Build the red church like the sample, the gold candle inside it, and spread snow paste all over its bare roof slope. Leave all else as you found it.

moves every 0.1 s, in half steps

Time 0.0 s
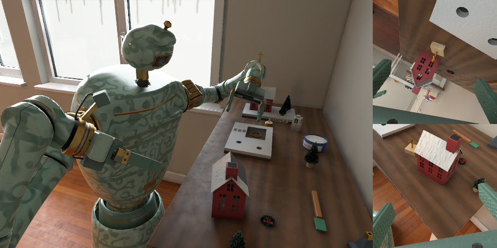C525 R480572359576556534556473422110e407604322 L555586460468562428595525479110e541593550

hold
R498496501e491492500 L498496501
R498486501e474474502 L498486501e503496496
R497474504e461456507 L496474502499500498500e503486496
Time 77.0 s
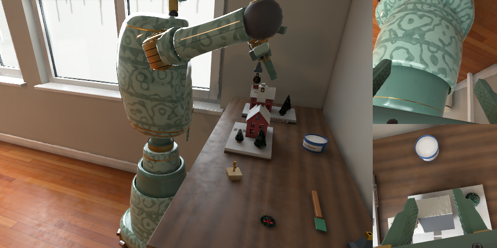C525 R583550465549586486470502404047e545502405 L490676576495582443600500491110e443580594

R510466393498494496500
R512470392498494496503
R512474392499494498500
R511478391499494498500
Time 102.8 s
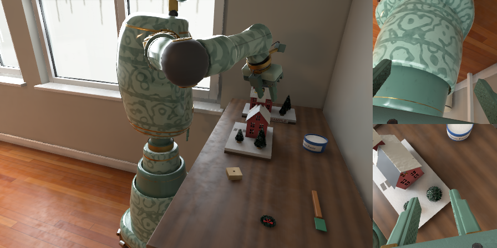C525 R569564438542585533563498422039e500521368 L490676576495582443600500491110e443580594

R476554402500530500503
R476556402499530498500
R476556402501530497504
R475556400501530497500
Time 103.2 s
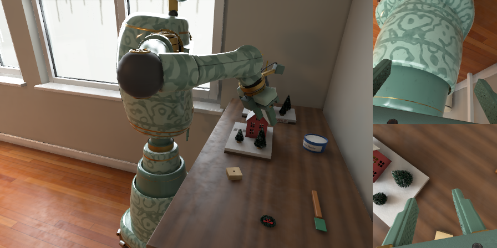C525 R564576417549584523545499411046e479526366 L490676576495582443600500491110e443580594

R476556397499532498503e414518508 Le500500500
R475556400500532500500
R476554402502530499504
R475556400501530497500
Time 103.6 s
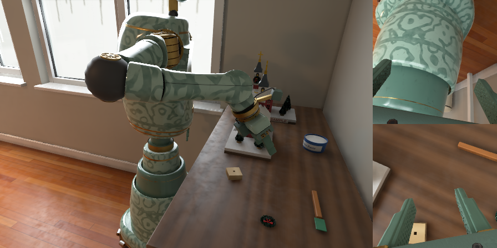C525 R558588396554583512524499403053e462529368 L490676576495582443600500491110e443580594

R475554400499530498503
R474554398499532498500e464512512
R475554400501530497503
R475552405501530497500
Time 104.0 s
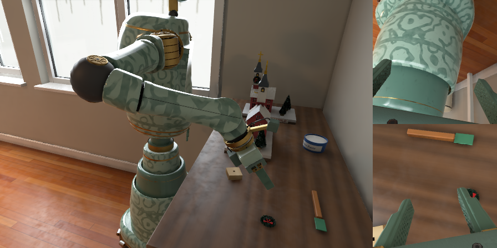C525 R553598378557582502505499400059e454531371 L490676576495582443600500491110e443580594

R478546414499526498500
R484534439500520500500
R489520461500512500500
R495510478500508500500
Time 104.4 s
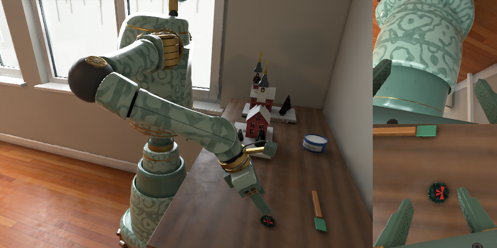C525 R549606363557582494490499401059e453531372 L490676576495582443600500491110e443580594

R497506486e496508500
R499502494
R499500498
hold
R500500500
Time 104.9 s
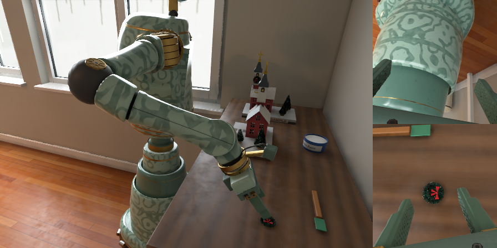C525 R548607362557582493489499401059e452532372 L490676576495582443600500491110e443580594

R503502501
R512518501
R522532502499502498497
R527542504
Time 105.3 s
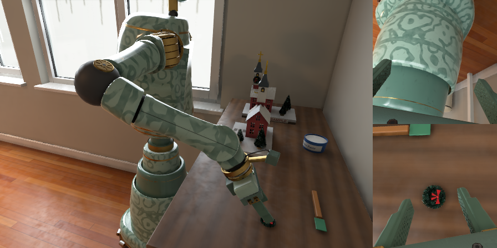C525 R551611362557582492488499401056e456532371 L490676576495582443600500491110e443580594

R525544505e551496485
R519540502500500500494e549490486
R513534502e542490490
R505520502
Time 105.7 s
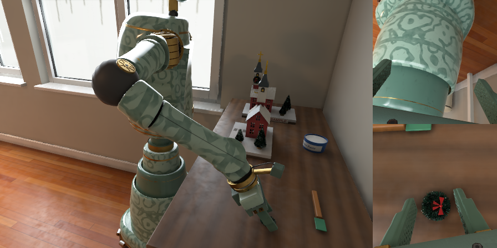C525 R555619363557582493488499401050e466531368 L490676576495582443600500491110e443580594

hold
hold
R500498500500500500497
hold
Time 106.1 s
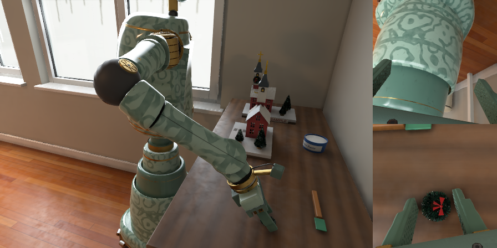C525 R555619363557582493488499401047e467531368 L490676576495582443600500491110e443580594

R500498500500500500497
hold
R500500500500500500497
R500500500
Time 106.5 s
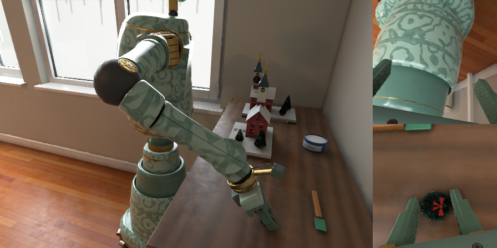C525 R555619363557582493488499401041e467531368 L490676576495582443600500491110e443580594

R500500500500500500497
hold
R498498501500500500497e504496498
Re505492497
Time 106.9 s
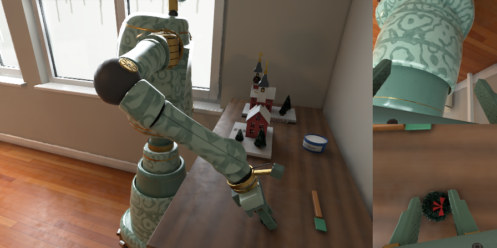C525 R555619363557582493488499401036e467531368 L490676576495582443600500491110e443580594

R500500500500500500497
hold
hold
hold
R499474503
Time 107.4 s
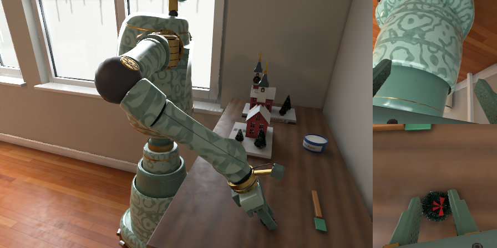C525 R555619363557582492488499401035e467530367 L490676576495582443600500491110e443580594

R498446505500498500500
R491426522499488503500
R485420540497476508500
R481418555497468511500
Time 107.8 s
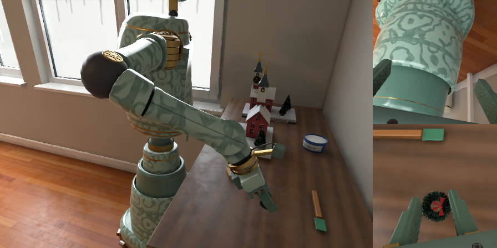C525 R554606367556583496496498400035e459527369 L490676576495582443600500491110e443580594

R479418563497464511500
R478420566497462511500
R476422567497462511500e480492508
R475422565498462513500
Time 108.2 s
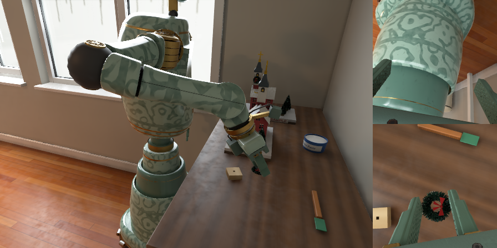C525 R549589380549587507522496402035e453524371 L490676576495582443600500491110e443580594

R476420567498462513500
R476420567499462512500
R475422565499462512500
R475422565497462511500
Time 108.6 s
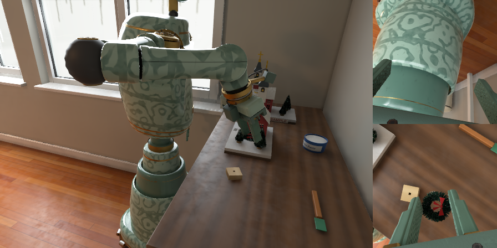C525 R545572393538591517547497412035e453521372 L490676576495582443600500491110e443580594

R478428566497462511500
R481440568497464511500
R486454568497462511500
R492470563494462510500
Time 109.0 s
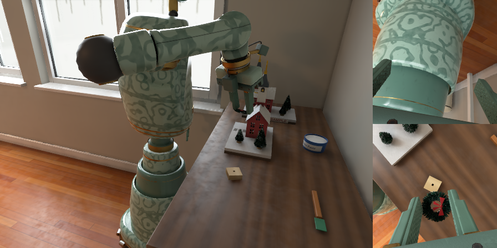C525 R541560406528594522566498425035e461521369 L490676576495582443600500491110e443580594

R495482556492462506500
R499490555491464505500
R499494555492464506500
R501498558490462507500
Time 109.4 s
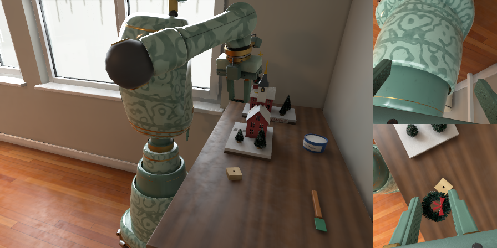C525 R540557419515596522586498448035e476522366 L490676576495582443600500491110e443580594

R503500557489462506500
R503500557491462505500e597508508
R500500556491464505500e593500515
R502500555490464503500
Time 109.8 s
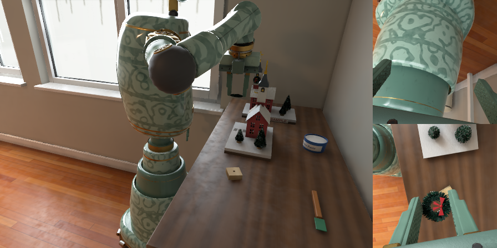C525 R541557430507598518596499471035e496524367 L490676576495582443600500491110e443579594

R502500555489464501500
R504500556489464501500
R504500556490464498500
R504500556490464498500
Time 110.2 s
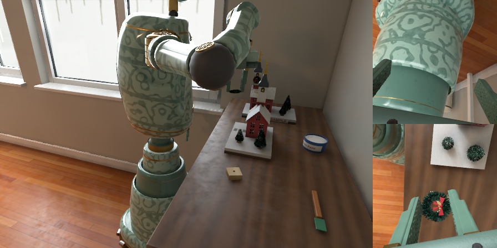C525 R542557443502599511600498500035e516523374 L490676576495582443600500491110e443580594

R505500554490462498500
R508502554489462501500
R510504554489464501500
R515504555491464496500
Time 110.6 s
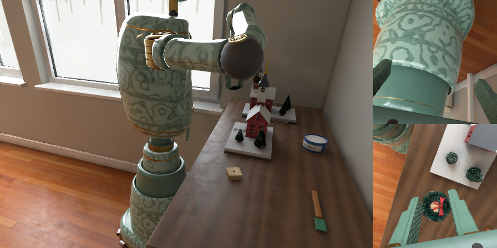C525 R544558455499600503596500527035e532520385 L490676576495582443600500491110e443580594

R518504556492462493500
R522506556492462493500
R527508556492464493500
R529510557494464492500
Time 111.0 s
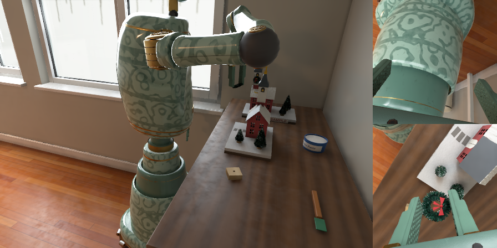C525 R548559465504600497587498549035e544516398 L490676576495582443600500491110e443580594

R530512554493464490500
R533512555493464490500
R533512555494464492500e529490559
R533510555494462492500e525492557
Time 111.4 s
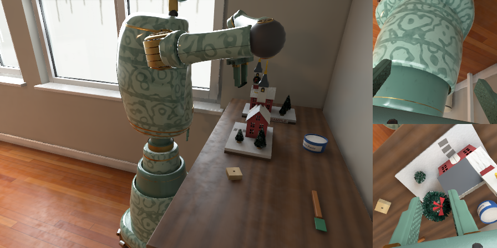C525 R555561477511599493571497570035e551513411 L490676576495582443600500491110e443580594

R530512554494464492500e522494556
R531512556493464490500
R531512556493464490500
R528508549494468492500
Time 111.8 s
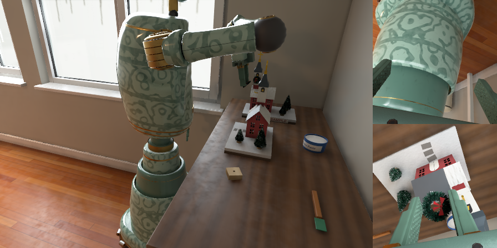C525 R563564490520598491547499588035e555511423 L490676576495582443600500491110e443580594

R522506538496474493500
R515504524498482496500
R509502513499490498500
hold
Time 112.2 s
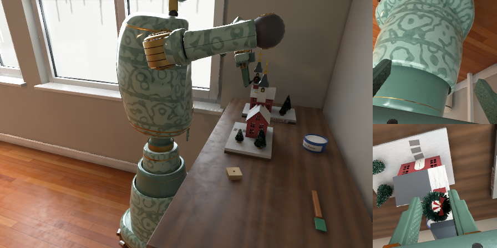C525 R566565495524597492534500594035e557509429 L490676576495582443600500491110e443580594

hold
hold
hold
hold
R510516497
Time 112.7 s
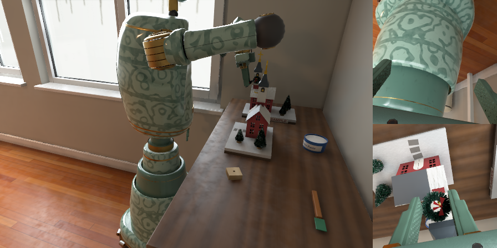C525 R567566496524597492534499594035e557509429 L490676576495582443600500491110e443580594

R521532493
R523536492502500499500
R520530494
R513524495
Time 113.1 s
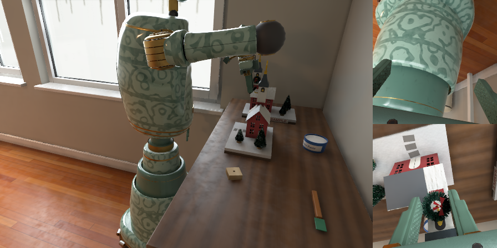C525 R571573494524597492534499594035e557514427 L490676576495582443600500491110e443580594

R512518496
R507510496
R504504498
hold
hold
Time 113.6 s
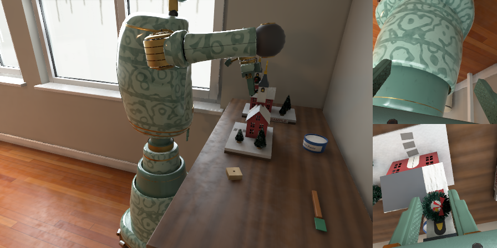C525 R573575493525597492534499594035e557515426 L490676576495582443600500491110e443580594

R500498500500500500514
hold
hold
hold
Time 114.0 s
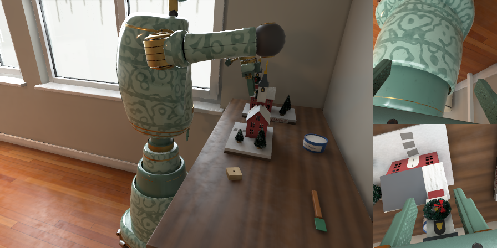C525 R573575493525597492534499594049e557515426 L490676576495582443600500491110e443580594

hold
hold
hold
hold
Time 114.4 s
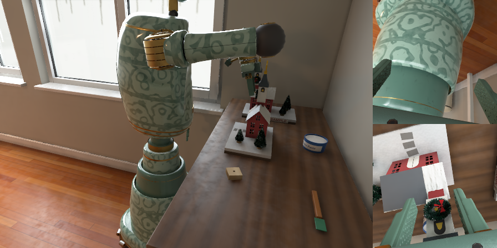C525 R573575493525597492534499594049e557515426 L490676576495582443600500491110e443580594

R496496502
R484478504
R471460504500502500500e497478504
R461454495500510500500e496480502
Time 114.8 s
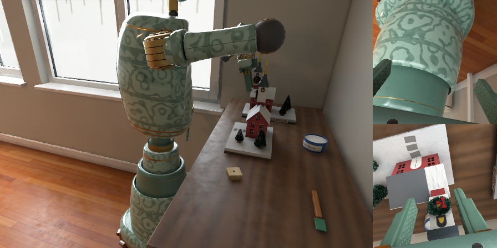C525 R570571494525597492534499594049e557513427 L490676576495582443600500491110e443580594

R459460483501520502500
R466474473503530505500
R472488467505536504500
R473496462505538504500
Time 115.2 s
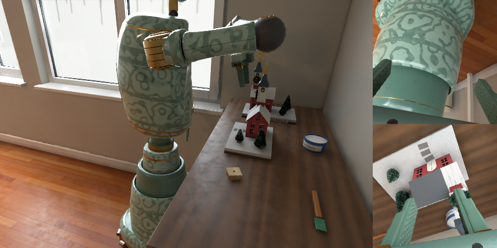C525 R562565489520597490555497584049e556511424 L490676576495582443600500491110e443580594

R474498459503538505500
R476500458504538507500
R478500457503538505500
R481500456505538504500
